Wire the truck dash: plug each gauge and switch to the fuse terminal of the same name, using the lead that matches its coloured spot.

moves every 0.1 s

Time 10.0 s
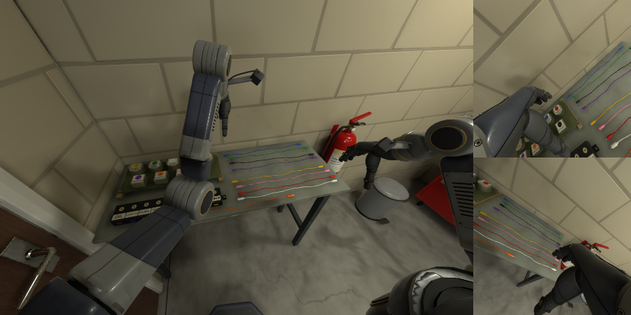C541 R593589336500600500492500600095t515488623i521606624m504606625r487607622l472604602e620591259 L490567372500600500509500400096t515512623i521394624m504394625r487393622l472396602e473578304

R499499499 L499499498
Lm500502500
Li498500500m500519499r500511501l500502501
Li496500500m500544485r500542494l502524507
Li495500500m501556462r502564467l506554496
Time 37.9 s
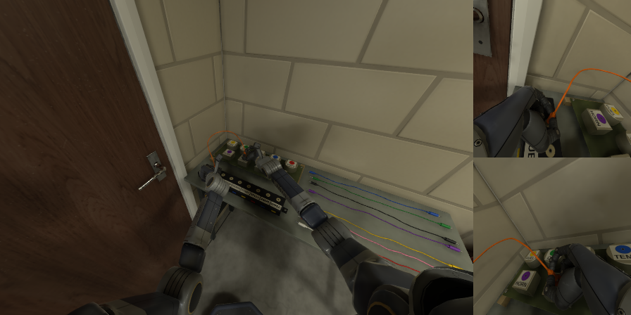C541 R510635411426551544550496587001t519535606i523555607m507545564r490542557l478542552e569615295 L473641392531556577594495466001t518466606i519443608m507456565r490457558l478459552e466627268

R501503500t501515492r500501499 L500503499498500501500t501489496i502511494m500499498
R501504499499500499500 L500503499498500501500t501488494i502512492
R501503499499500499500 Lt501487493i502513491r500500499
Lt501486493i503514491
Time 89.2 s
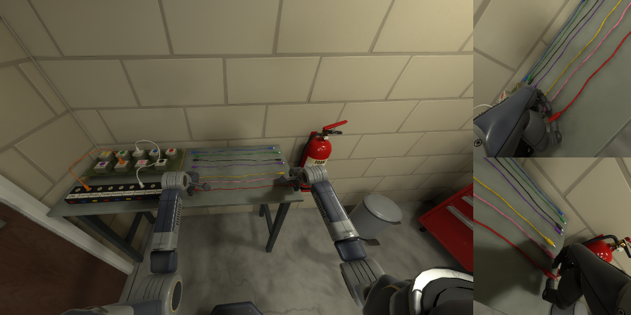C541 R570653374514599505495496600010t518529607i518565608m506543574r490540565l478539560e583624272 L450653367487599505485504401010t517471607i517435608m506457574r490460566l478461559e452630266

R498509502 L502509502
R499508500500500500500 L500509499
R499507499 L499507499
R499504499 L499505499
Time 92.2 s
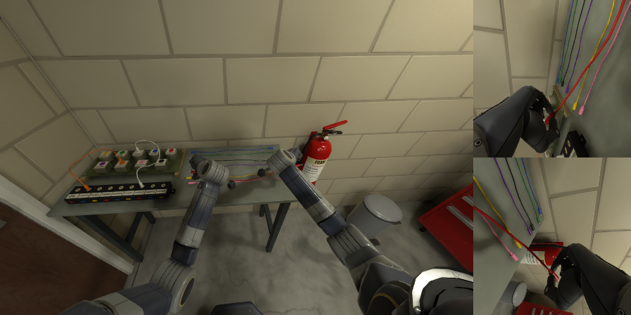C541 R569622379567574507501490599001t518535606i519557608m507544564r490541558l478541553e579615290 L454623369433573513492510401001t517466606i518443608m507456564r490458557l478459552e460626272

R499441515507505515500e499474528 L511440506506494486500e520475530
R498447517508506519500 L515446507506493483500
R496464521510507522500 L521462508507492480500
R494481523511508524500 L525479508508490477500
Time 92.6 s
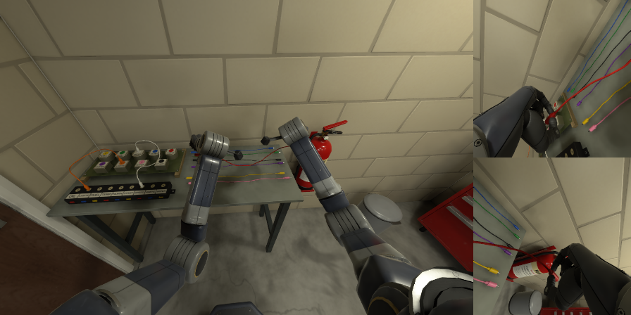C541 R566604388542590513515479597001t518534606i519557608m507544564r490542557l478542552e577606300 L463604372454588515507520402001t517466606i518443608m507455564r490457557l478459552e468615284

R494490523511507524500 L525489508509490477500
R494493521510507522500 L523492508509491478500
R495494517509506519500 L521494506507493480500
R495494514508505516500 L517494505506494484500
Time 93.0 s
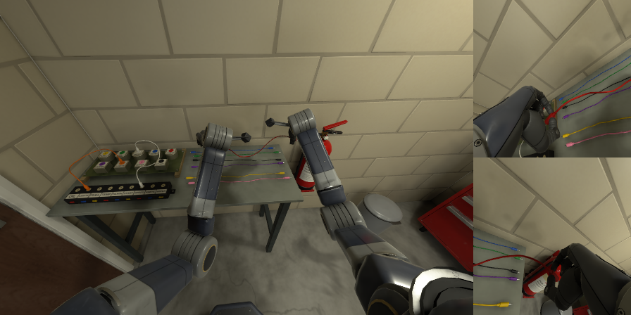C542 R563601397513596523532474591001t518534606i519557608m507544564r490542557l478542552e573604302 L474601376482596522527526407001t517466606i518443608m507455564r490457557l478459552e474611285

R496495511506504513500 L513496504506495487500
R497496509505503510500 L510497502504496490500
R498498504503502505500 L505498501502498495500
R498499500
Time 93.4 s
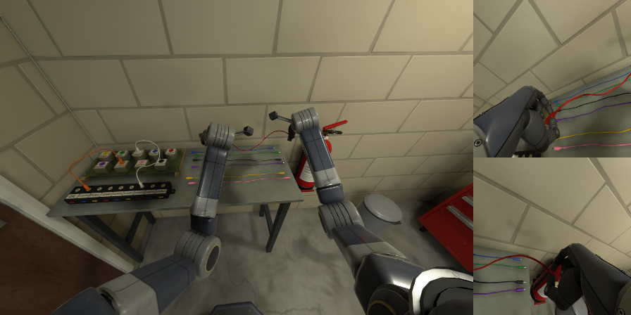C542 R562600401502596528539473588001t518534606i519557608m507544564r490542557l478542552e572604303 L479600378492596526535527410001t517466606i519443608m507455564r490457557l478459552e476610285

R499499499501500500500
hold
R500499498500500500500 L499499498
R499499498
hold
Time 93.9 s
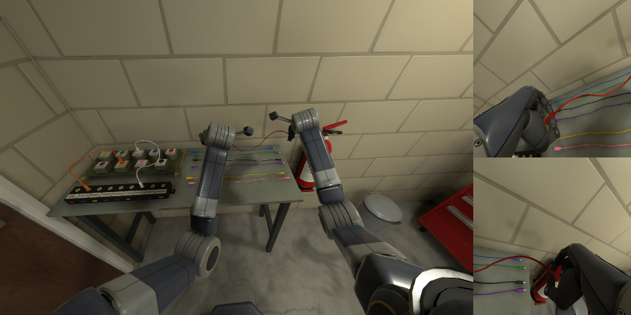C541 R562600401502596529539473588001t518534606i519557608m507544564r490542557l478542552e572604303 L479600378492596526535527410001t517466606i518443608m507455564r490457557l478459552e476610285

hold
B500500503
B501498510
B503496522
B505494533
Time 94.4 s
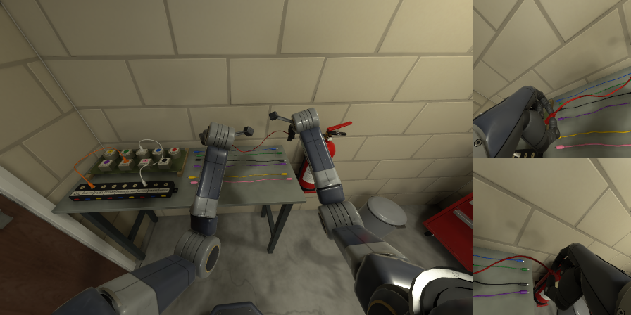C541 R562600401502596529539473588001t518534606i519557608m507544564r490542557l478542552e572604303 L479600378492596526535527410001t517466606i519443608m507455564r490457557l478459552e476610285

L499500500500500499500 B506492544
B507490553
B509489560
B510488566
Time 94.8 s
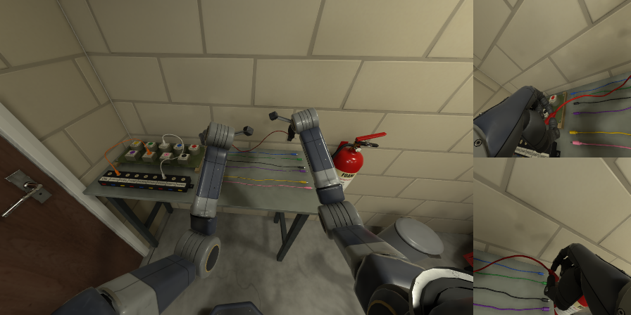C541 R562600401502596529539473588001t518534606i519557608m507544564r490542557l478542552e572604303 L479600378492596526535527410001t517466606i519443608m507456564r490457557l478459552e476610285

B510487572
B510486575
B511486576
B511487575
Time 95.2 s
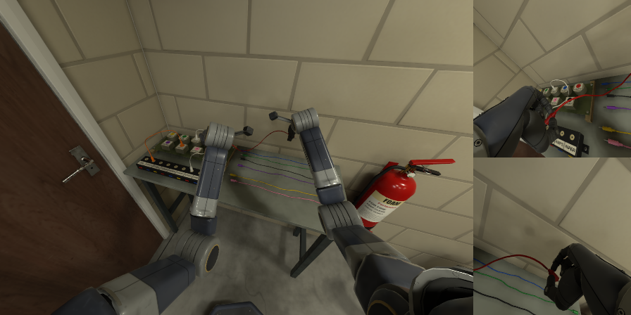C541 R562600401502596528539473588001t518534606i519557608m507544564r490542557l478542552e572604303 L479600378493596526535527410001t517466606i519443608m507456564r490457557l478459552e476610285

B510487573
B509488569
B509489564
B508490556
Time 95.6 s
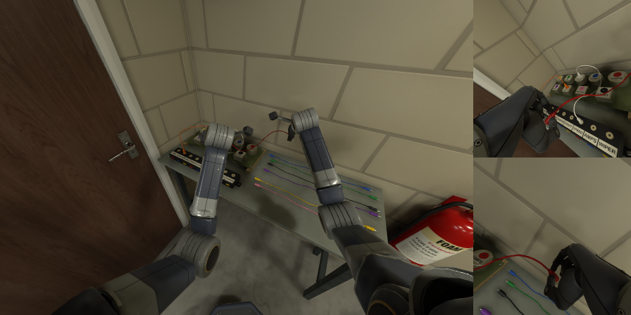C542 R562600401502596528539473588001t518534606i519557608m507544564r490542557l478542552e572604303 L479600378493596526535527410001t517466606i519443608m507455564r490457557l478459552e476610285

B507491547
B505493538
B503495528
B502497516
